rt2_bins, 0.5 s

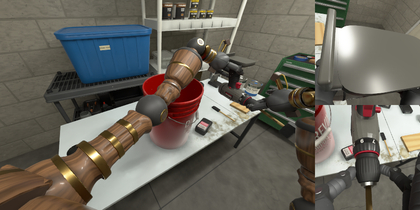R 635 -267 1098, 68 26 -69, 55 -80 24, 33, tips 0 -26 144, 23 87 142, 0 25 146, -23 77 145. L 753 -193 1180, 16 -88 -44, -88 -33 33, 29, tips 0 22 143, 23 -6 141, 0 -25 146, -23 -32 147. Head 15 38. Camera 136 22 1411, 76 21 -62, 26 -97 0

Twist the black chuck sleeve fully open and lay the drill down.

0 128 129 127 66 89 139 218 128 128 128 128 128 128 128 128 128 128 128 128 128 128 128 128 128 128 228 128 128 128 128 128 128 128 128 128 128 128 128 128 128
